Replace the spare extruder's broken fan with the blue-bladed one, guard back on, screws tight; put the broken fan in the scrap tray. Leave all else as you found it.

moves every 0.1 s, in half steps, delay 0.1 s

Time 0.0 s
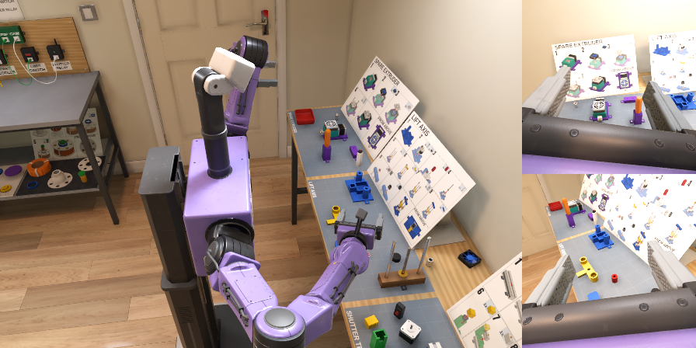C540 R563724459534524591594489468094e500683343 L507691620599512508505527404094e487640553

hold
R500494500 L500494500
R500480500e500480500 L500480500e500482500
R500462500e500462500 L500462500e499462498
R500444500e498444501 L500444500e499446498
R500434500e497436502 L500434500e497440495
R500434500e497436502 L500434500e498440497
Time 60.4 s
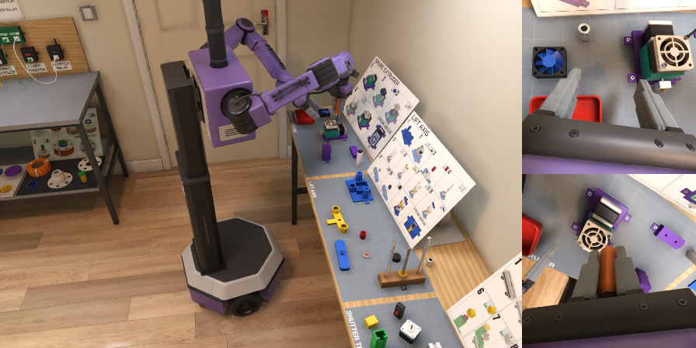C540 R573747637500600500580500441020e544665563 L555767665568573493489500401070e472690729

R500502500500332500500
R500502500501332502500
R500502500501332502500
R500502500501334502500
R500502500500334500500
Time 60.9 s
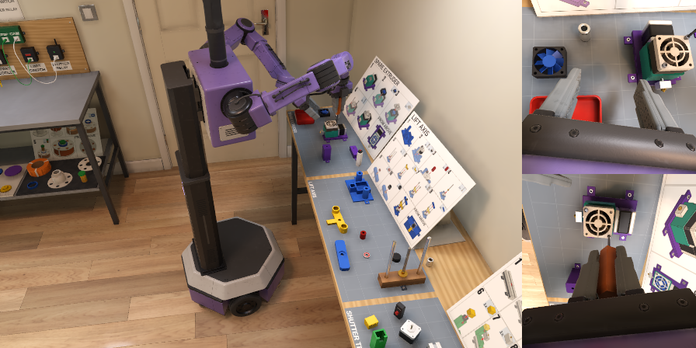C540 R573747637500600500588500547020e545666563 L555767665568573493489500401070e472690729

R500502500500334500500
R500502500500332500500
R500502500501332502500
R500500500500332500500e500500500
R500496500500344500500
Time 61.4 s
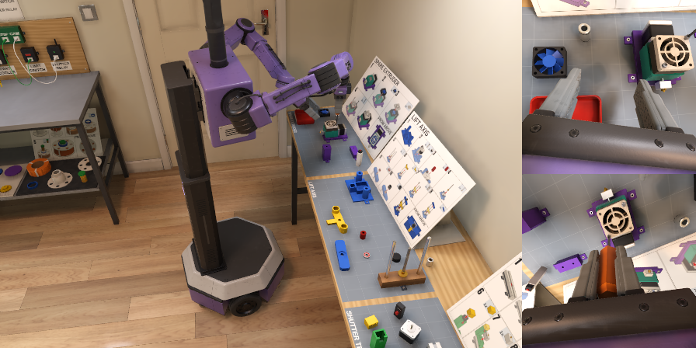C540 R573747638500600500497500600020e545668562 L555767665568573493489500401070e472690729

R498488501
R498480501500460500500
R500478500500540500500
R500478500500602500500
R496488497500640500500
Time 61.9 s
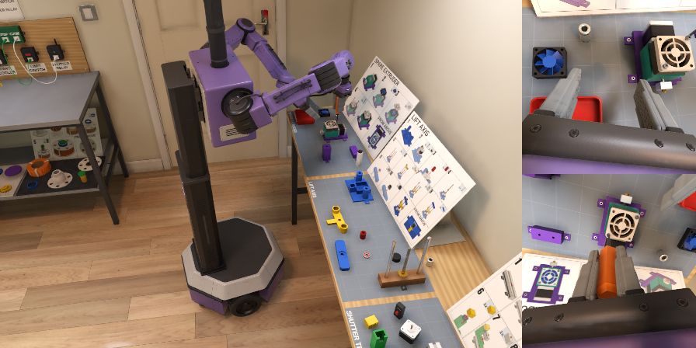C540 R573745638500600500457500590020e545667562 L555767665568573493489500401070e472690729

R497498499500658500500
R500502500500662500500e497494504
R502502499500664500500
R500502500500666500500
R499500498500666500500
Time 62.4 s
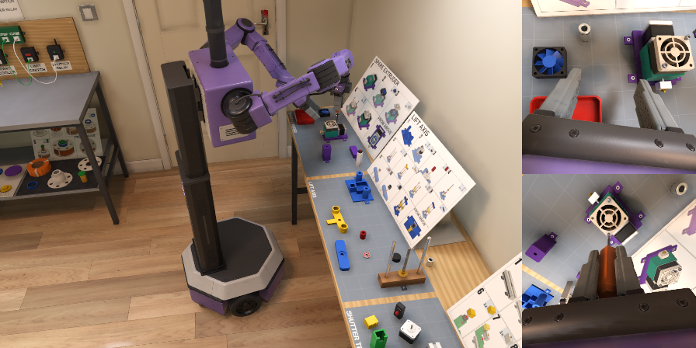C540 R573744638500600500556500583020e545666562 L555767665568573493489500401070e472690729

R500500500500666500500
R500500500500666500500e496490505
R500502500500666500500
R500500500500666500500
R499502498500668500500
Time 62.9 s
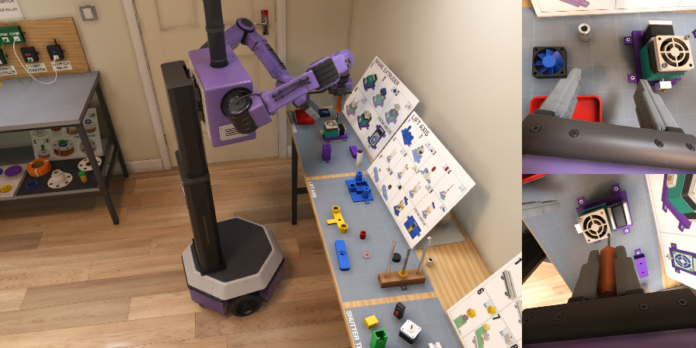C540 R573745638500600500599500487020e544665563 L555767665568573493489500401070e472689729

R499500498500668500500
R500502500500668500500
R500500500500666500500e493490508
R500500500500666500500
R500500500500666500500
